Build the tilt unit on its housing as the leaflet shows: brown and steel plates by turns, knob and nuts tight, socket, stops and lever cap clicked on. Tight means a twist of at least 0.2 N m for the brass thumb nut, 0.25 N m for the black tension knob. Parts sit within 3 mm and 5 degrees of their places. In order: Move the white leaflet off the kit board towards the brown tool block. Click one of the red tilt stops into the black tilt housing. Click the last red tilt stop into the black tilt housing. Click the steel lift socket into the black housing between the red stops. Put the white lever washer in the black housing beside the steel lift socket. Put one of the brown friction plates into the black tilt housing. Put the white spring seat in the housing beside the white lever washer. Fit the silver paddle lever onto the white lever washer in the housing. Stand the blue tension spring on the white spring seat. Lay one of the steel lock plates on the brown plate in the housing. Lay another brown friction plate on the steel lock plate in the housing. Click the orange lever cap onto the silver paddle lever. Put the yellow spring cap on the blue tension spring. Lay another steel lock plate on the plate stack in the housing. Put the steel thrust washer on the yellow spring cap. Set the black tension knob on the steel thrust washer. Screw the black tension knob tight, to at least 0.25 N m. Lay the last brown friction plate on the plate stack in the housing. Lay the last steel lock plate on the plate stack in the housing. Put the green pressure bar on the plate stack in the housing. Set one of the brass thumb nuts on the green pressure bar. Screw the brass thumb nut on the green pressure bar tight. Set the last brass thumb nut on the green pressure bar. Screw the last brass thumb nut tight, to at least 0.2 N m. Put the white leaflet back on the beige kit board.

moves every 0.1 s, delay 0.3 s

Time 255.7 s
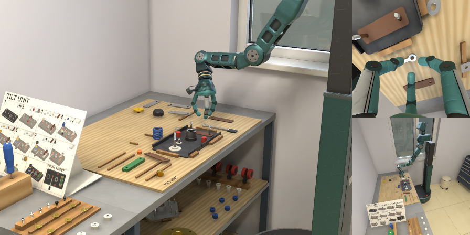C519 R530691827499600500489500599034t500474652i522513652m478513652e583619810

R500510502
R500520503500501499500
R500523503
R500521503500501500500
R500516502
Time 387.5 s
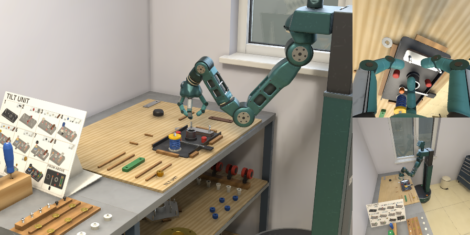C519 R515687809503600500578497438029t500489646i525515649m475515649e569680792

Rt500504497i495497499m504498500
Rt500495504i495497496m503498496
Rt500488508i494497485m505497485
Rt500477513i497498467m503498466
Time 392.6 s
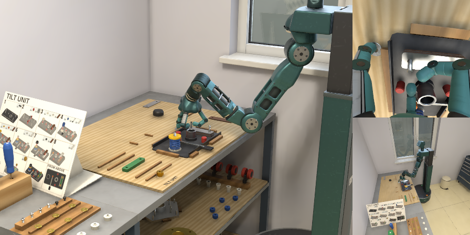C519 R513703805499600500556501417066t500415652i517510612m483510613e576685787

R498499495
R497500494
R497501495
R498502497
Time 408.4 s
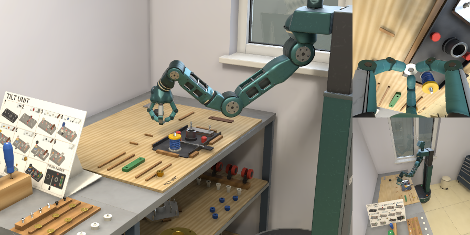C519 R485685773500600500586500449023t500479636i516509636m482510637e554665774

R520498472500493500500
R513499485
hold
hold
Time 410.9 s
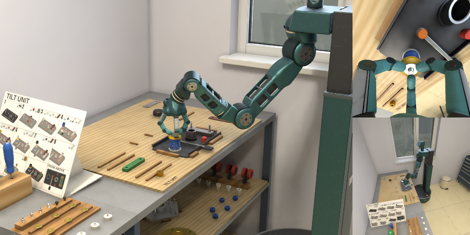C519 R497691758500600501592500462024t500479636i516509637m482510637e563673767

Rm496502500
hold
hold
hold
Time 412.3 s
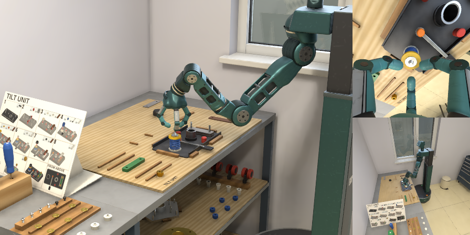C519 R497681758500600501592501462036t500473636i523513637m477513637e559668766

Rt500500501
Rt500494507i506503506m494503506
Rt500480514i521512515m479512515
Rt500458516i534519516m466519516
Rt500455509i538522509m462522509
Rt500466501
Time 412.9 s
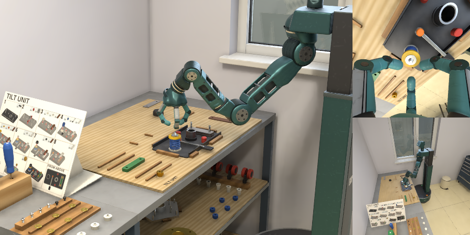C519 R497681758500600501592500462044t500469641i526515641m474515641e559668766

Rt500483498i517510498m483510498
hold
Rt500498499
hold
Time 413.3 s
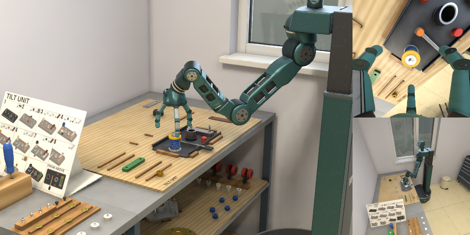C519 R497681758500600501592500462144t500418653i569540654m431540654e559668766

R499500503t500506500i498499500m502499500
R492500514500502501500t500513500i493496500m507496500
R483500527500505501500t500512500i490494500m510494500
R477500539499507501500t500508499i490494499m509495499
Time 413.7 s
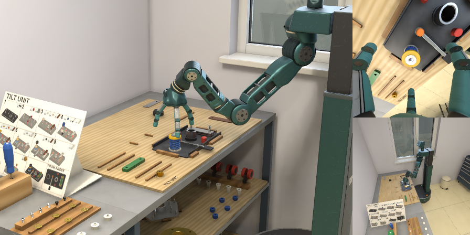C519 R497681758500600501592500462148t500416652i573542653m427542653e559668766

R474501548499508501500t500505499i491495499m509495499
R475501552500508501500t500504500i490494500m509495500
R478501553500508501500t500505500i489494500m510494500
R480501553500508502500t500506500i489494500m510494500
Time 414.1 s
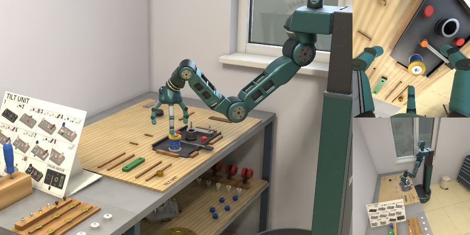C519 R488681773499600501589501454121t500431652i559534652m440535653e555665774

R482501554500508502500t500508500i489494500m510494500
R485501555500508502500t500508500i489494500m510494500
R488502556500508501500t500508500i489494500m510494500
R490502557501508501500t500508500i496498500m510494500
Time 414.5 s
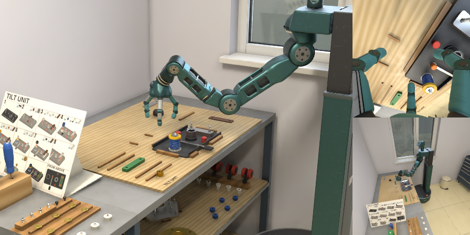C519 R479682796498600501582502443096t500439652i546527652m452528653e550661786

R492502557501507502500t500508500i496498500m504497500
R495503556501507502500t500510500i497498500m504498500
R498504556501507502500t500502500i496498500m504498499
R500504557501507501500t500511498i483490496m517490495
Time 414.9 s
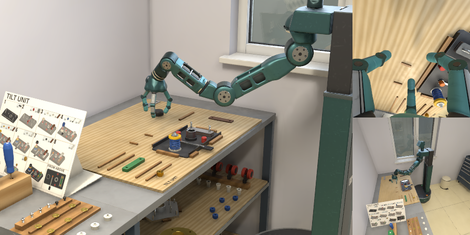C519 R475682817497600501576503435076t500448652i538522652m463522653e548656798

R502505558500507501500t500504500i499500500m501500500
R504506557500507502500t500504501
R506507555501507502500t500500501
R507511547501506501500m496502501
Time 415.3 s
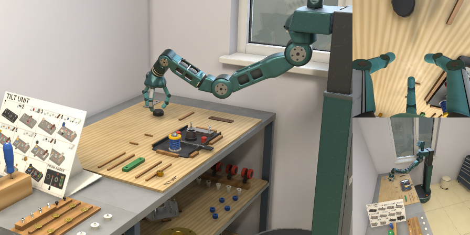C519 R474684841496600502569504428053t500458651i528516651m473516650e548650810

R506513536501505501500
R503509520
R501503507
hold
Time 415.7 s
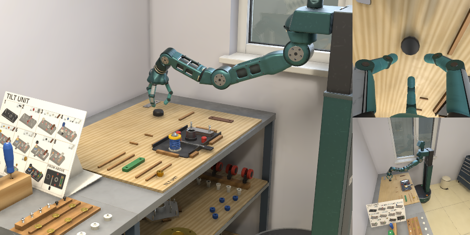C519 R477688862495600502562505422063t500459652i534520652m466520653e549645820

hold
R500509498
R500518498501500500500
R500522498
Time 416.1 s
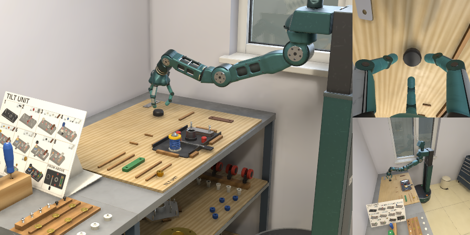C519 R477690866494600503561506421063t500459652i534520652m465520653e550645821

R499520499
R500517500
R500513500
hold
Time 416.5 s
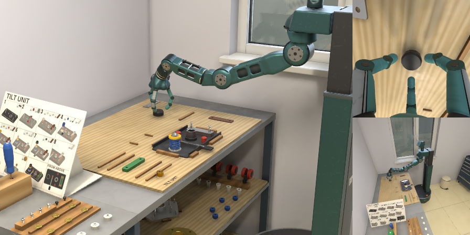C519 R477697865494600504561506421063t500459652i534520652m465520653e550648820

R500502500
hold
hold
Rt500503500i498499500m503498500
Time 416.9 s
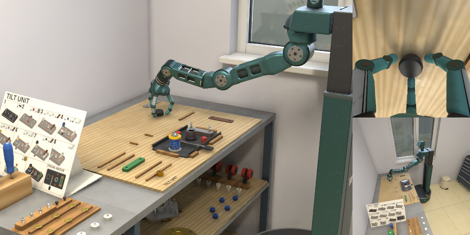C519 R477701865494600504561507421063t500459652i534520652m465520653e551648820

Rt500505500i496498500m505497500
Rt500505500
Rt500505500i496498500m505497500
Rt500505500i496498500m505497500
Rt500505500i496498500m505497500
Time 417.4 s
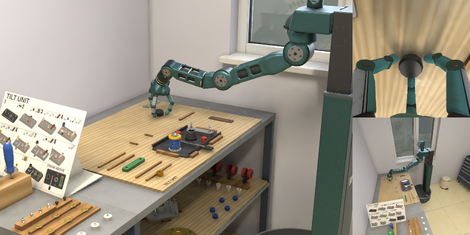C519 R477701865494600504561507421057t500463652i532519652m469518653e551648820

Rt500499500i496498500m502499500
Rt500505498i494496498m507496497
Rt500518494i480488491m522488490
Rt500528488i468482482m533481480
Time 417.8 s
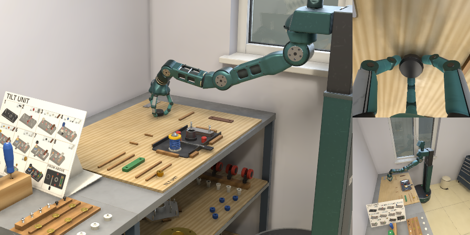C519 R477701865494600504561507421048t500467653i529516653m472516653e551648820

Rt500530486i465480478m536479477
hold
hold
R500498500i466480479
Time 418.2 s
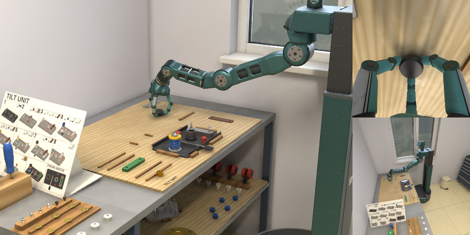C519 R477701865494600504561507421044t500469652i527515652m474515652e551648820

R500495500e500494500
R500489500e500488500
R500483500e500482500
R500478500e500479500
R500474500e500478500
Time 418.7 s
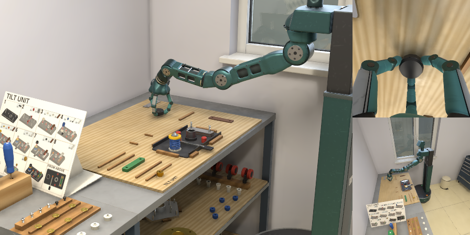C519 R477699865494600504561507421044t500469652i527515652m474515652e551646820

R500473500e500478500
R500477500e500479500
R500479500e500479500
R500479500e500480500
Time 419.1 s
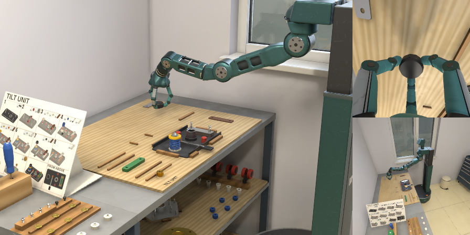C519 R477689865494600504561507421044t500469652i527515652m474515652e550637820

R500481500e500481500
R501482499e500481500
R501479499e500479500
R500477500e500477500
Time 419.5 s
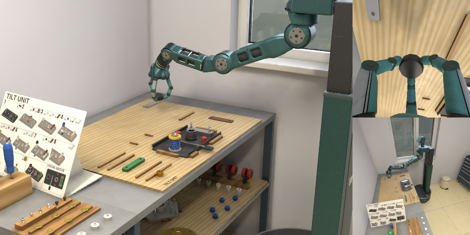C519 R477680865494600504561507421044t500469652i527515652m474515652e550628820

R500477500e500477500
R500478500e500477500
R500477500e500477500
R500478500e500478500
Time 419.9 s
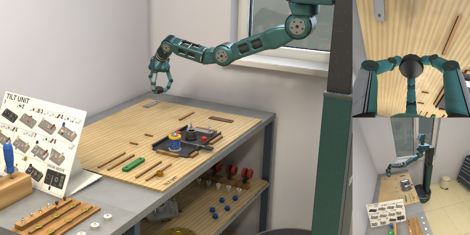C519 R477670865494600504561507421044t500469652i527515652m474515652e550619820

R500478500e500478500
R500478500e500478500
R500478500e500478500
R500479500e500479500
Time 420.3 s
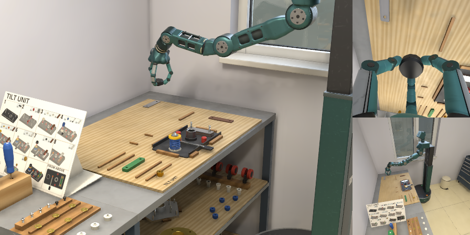C519 R477662865494600504561507421044t500469652i527515652m474515652e550610820

R500482500e500480500
R500487500e500481500
R500493500e500488500
hold
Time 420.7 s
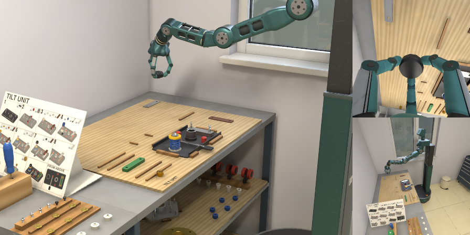C519 R477652865494600504561507421044t500469652i527515652m474515652e550601820

hold
hold
hold
R498507488500498500500
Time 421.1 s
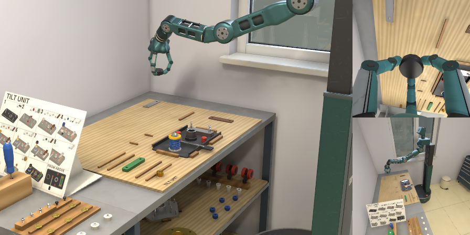C519 R477652865494600504561507421044t500469652i527515652m474515652e551598820

R495516474500496500500
R492519460500493499500
R491515451500491499500
R493512446499489500500
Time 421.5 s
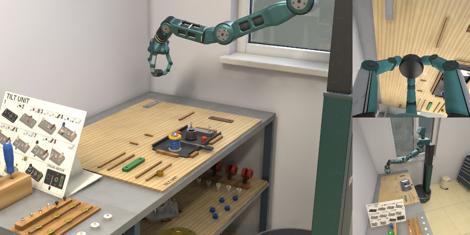C519 R476655860494600503563506423044t500469652i527515652m474515652e551601817

R495509445499489500500
R497507445500489499500
R499507445500489499500
R501507445499489499500
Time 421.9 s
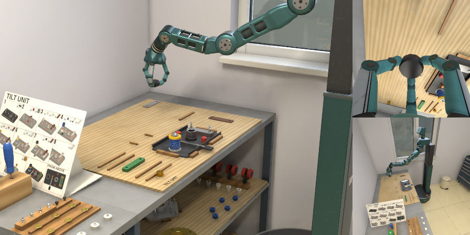C519 R473661835494600502575506434044t500469652i527515652m475515652e552610806

R503506444499489499500
R505506444499489499500
R508506445500489499500
R510506446500489499500
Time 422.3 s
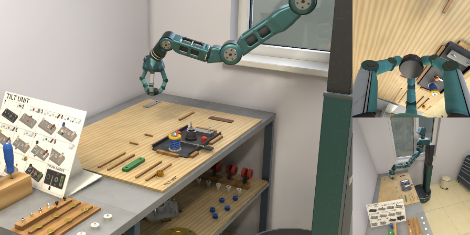C519 R473663815495600501584505446044t500469652i527515652m475515652e555617795

R512506446499489499500
R514506447499489499500
R516507448500488499500
R519508448500488499500
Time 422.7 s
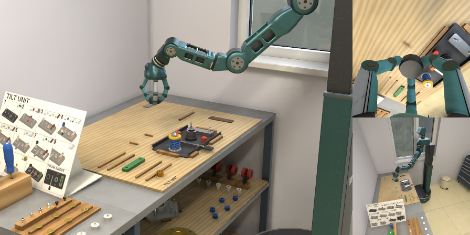C519 R478666789496600500592504462044t500469652i527515652m475515652e560623785

R521508449499488499500
R524510451499488499500
R525513453499488499500
R522517462500490499500
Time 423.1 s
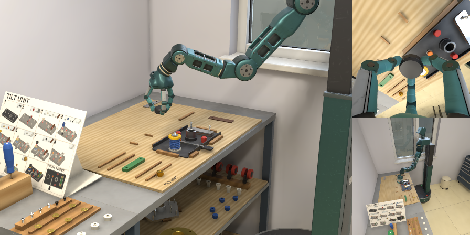C519 R485669770497600500597503476044t500469652i527515652m475515652e567628776

R516519472500493499500
R509513485
R503505495499499500500i466480479m534479478
hold
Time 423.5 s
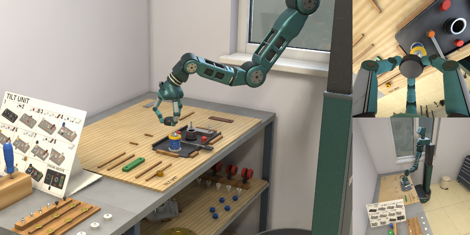C519 R495677752499600500600501491044t500469652i527515652m475515652e574632771

hold
hold
hold
hold
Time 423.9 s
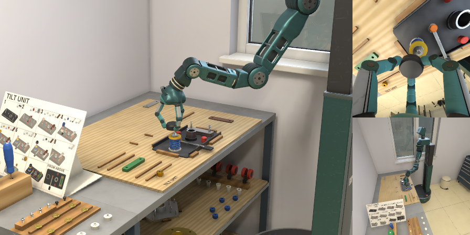C519 R495677752498600499600501491044t500469652i527515652m475515652e575633771

hold
R500499501
hold
R500499500
hold
R501502503500500501500
R504506509500500502500
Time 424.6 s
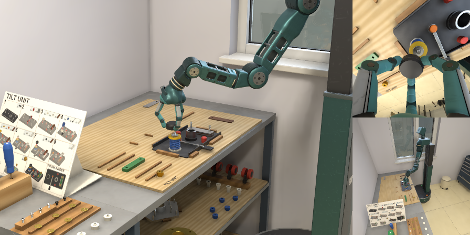C519 R495677752498600499600502491044t500469652i527515652m475515652e575633771

R506509514500500503500
R507509514500500503500
R505508510500500503500
R502507505
R501507501
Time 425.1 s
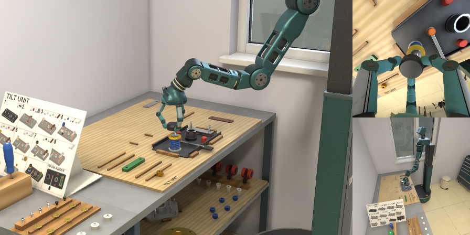C519 R496679756495600499600505491044t500469652i527515652m475515652e579636774

R500506500
R500505500t500529486i466479478m534479478
Rm534479478
Rm534479478
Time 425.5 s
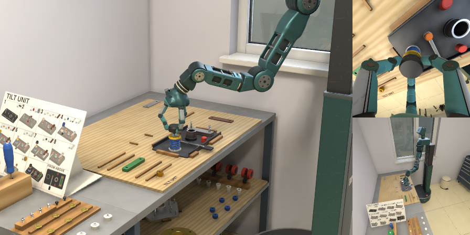C519 R497683758493600499599507491044t500469652i527515652m474515652e581637775

Rm534479478
Rm534479478
R500500500500510499500m534479478
R500500500499528498500m534479478
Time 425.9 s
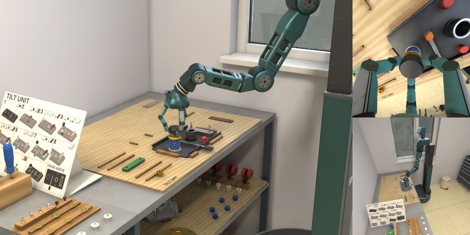C519 R497683758493600499599507491044t500470652i527515651m474515652e581637775

R500501500498541498500m534479478
R500501500498545498500m534479478
R500500500498546498500m534479478
R500500500499546498500m534479478
